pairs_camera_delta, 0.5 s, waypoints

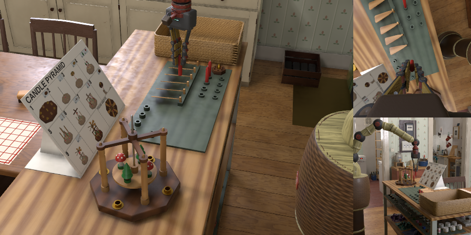R 13 -203 1466, -1 82 57, 84 31 -43, 11. Base. Camera 907, 2 -82 -57

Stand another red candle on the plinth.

position x=-98 y=+72 z=-158 rotation rx=+0.2 ry=+1.2 rz=+1.3 grip=-11 | base forward=+0 left=+0 turn_left=+0.0
